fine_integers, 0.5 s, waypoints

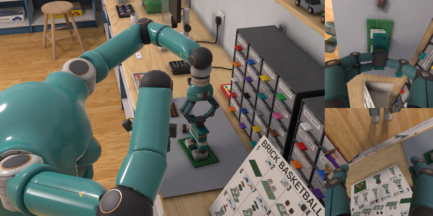R 366 -102 278, 0 1 -100, 9 100 1, 126, tips 0 -75 146, 12 74 147, -12 74 147. L 472 273 154, 3 -2 -100, 91 42 2, 25, tips 0 23 130, 12 -19 131, -12 -19 131. Base. Camera 446 -827 955, -8 82 -57, 100 9 -1
36625,-10193,27804,1453,31373,127,12610,0,-7490,14558,1152,7364,14674,-1151,7364,14674,47225,27306,15366,16765,26207,-7,2482,0,2292,13015,1151,-1903,13060,-1152,-1897,13095,0,0,0

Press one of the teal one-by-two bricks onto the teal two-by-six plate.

36634,-10192,27776,1454,31378,124,12610,0,-7487,14559,1152,7360,14675,-1151,7360,14675,47236,27303,15357,16760,26198,-2,3941,0,2906,13000,1151,-2700,13058,-1152,-2764,13096,5,0,0
